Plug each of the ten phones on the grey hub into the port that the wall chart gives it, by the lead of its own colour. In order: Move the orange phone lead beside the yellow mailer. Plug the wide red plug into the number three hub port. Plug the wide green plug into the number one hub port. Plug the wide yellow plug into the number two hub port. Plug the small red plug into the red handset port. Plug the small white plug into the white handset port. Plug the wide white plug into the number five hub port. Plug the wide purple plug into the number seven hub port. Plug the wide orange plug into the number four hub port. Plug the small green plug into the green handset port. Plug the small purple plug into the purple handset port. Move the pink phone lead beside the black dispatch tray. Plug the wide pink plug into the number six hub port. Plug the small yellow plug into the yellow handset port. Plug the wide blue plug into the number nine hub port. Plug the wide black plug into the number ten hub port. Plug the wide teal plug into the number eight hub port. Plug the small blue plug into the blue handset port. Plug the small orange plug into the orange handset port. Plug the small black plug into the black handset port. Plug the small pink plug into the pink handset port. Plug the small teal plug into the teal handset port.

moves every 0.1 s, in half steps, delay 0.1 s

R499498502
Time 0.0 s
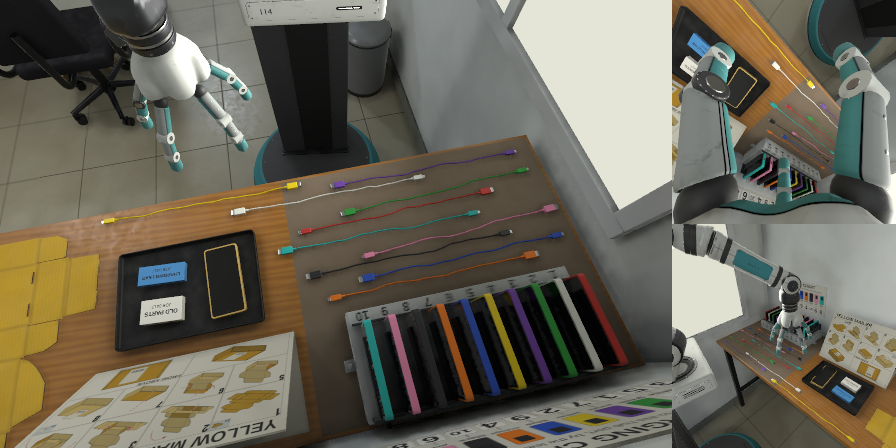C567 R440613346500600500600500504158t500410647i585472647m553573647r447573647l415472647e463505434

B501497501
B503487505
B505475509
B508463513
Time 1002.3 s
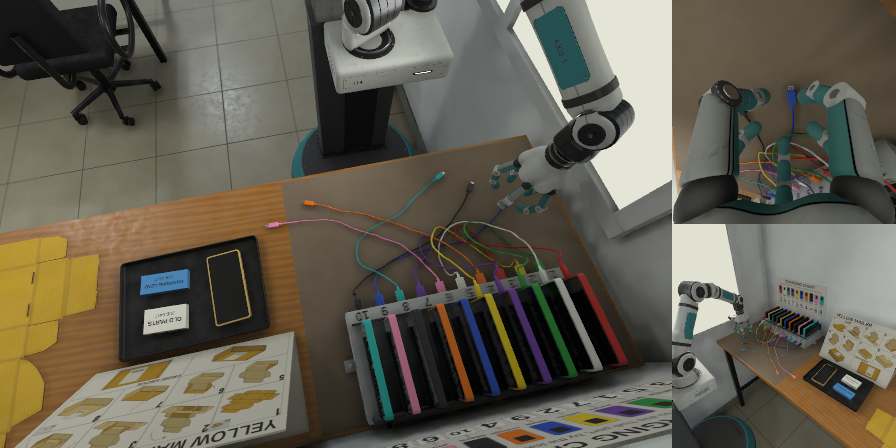C567 R601680346486599499490498401062t500461647i537488646m523531646r478531646l463488646e552571417

R502498501499464496500
R502498501499468496500
R502498500500480498500
hold
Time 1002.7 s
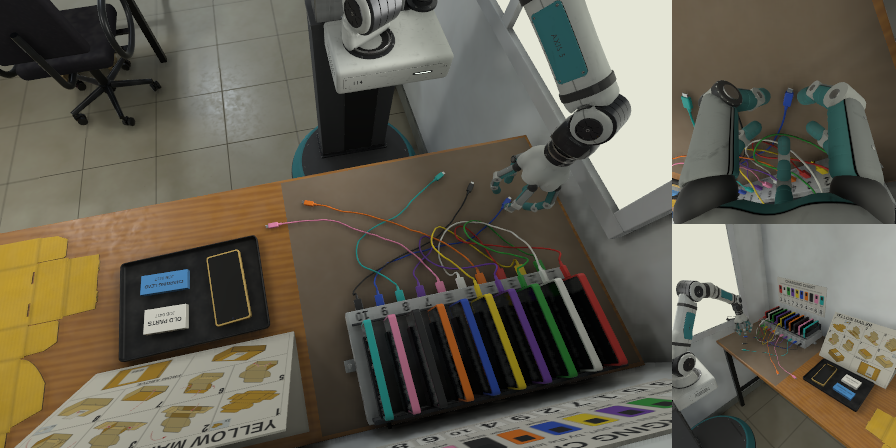C567 R602680346488599496512497401062t500461647i537488646m523531646r478531646l463488646e551570418

hold
hold
R494502499500488498500
R491506496500476498500
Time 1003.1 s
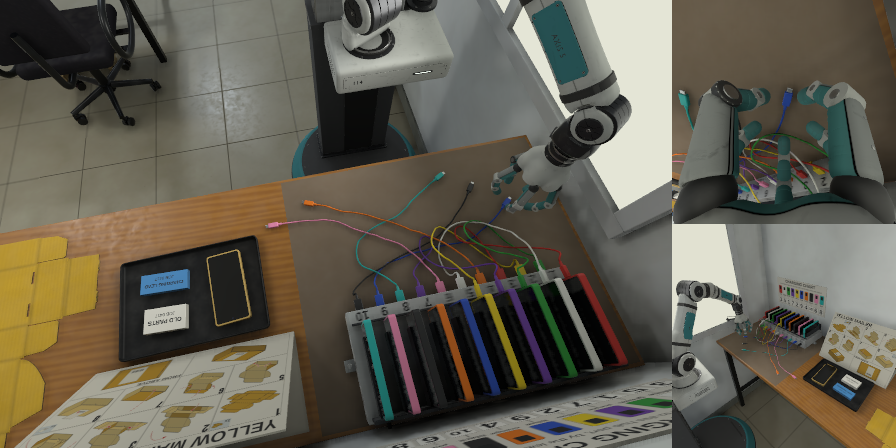C567 R602681346489599495516497401062t500461647i537488646m523531646r478531646l463488646e551570418

R490510492498470499500
R490512492498466500500
R490512492500464500500
R490512492500466498500
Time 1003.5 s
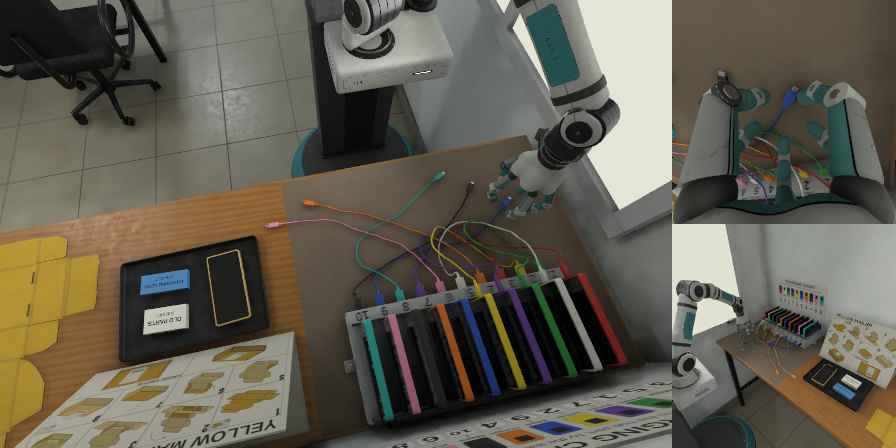C567 R600683344490599492537496407062t500461647i537488646m523531646r478531646l463488646e551570418

R492510494500474498500
R495506497500482500500
R496512499500490500500
R496518501
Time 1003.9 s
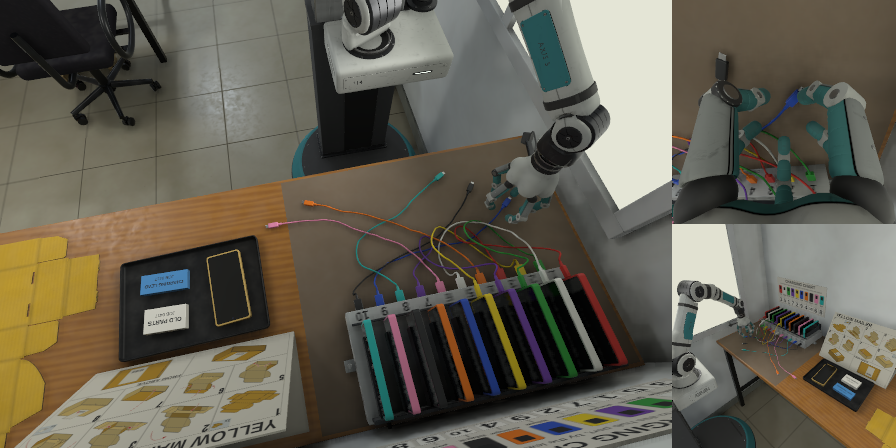C567 R599686343492599491553496415062t500461647i537488646m523531646r478531646l463488646e550570417

R499520502
R500516502
hold
R496508499
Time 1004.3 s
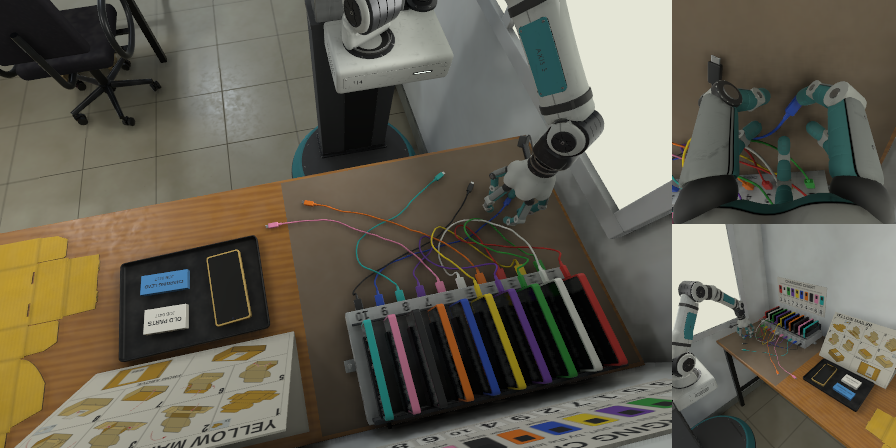C567 R599689343493599491554496416062t500461647i536487645m523531646r478531646l463488646e551571416

Ri501501502
Ri501501502
Rt500502500i502501502m499499500r501499500l501501500
R496508501500500500500t500505500i498502501m497496500r503496500l504502500
R496510499501498498500
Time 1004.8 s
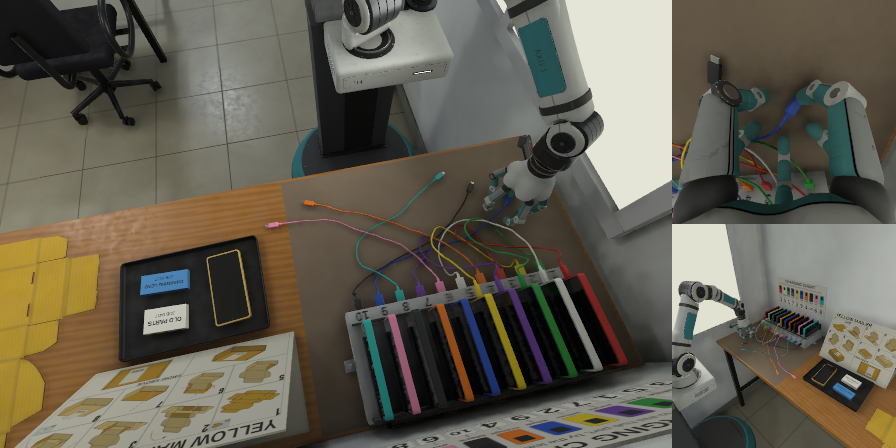C567 R599689343494599492554496416060t500462647i536487645m522531646r478531646l464488646e551571416

R496510499503496497500t500505500m497496500r503496500l504501500
R495508497504496499500t500505500i498502501m497496500r503496500l504501500
R495508497504496499500t500505500m497496500r503496500l504501500
R495510497503496497500t500505500m497496500r503496500l504501500
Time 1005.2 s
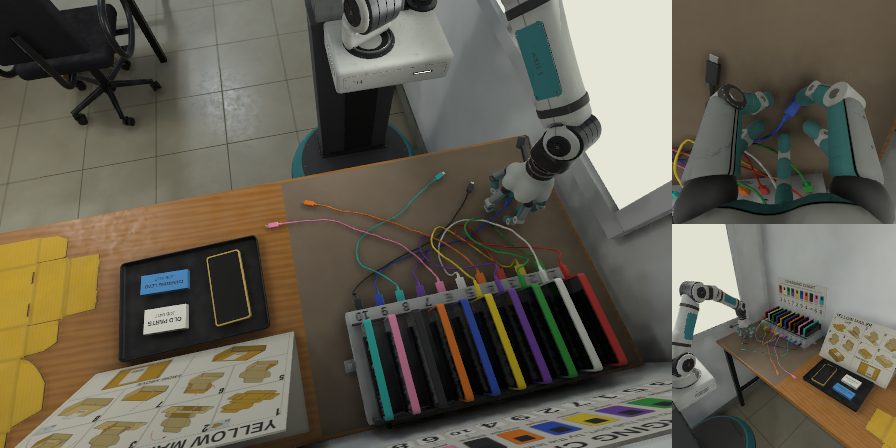C567 R600689343497600495556498417048t500468647i535487645m519526646r481526647l468490646e550572414

R495510497503496497500t500505500i498502501m497496500r503496500l504501500
R495510497503496497500t500505500m497496500r503496500l504501500
R496510499503498497500t500505500m497496500r503496500l504501500
R496510499502498500500t500505500m497496500r503496500l504501500
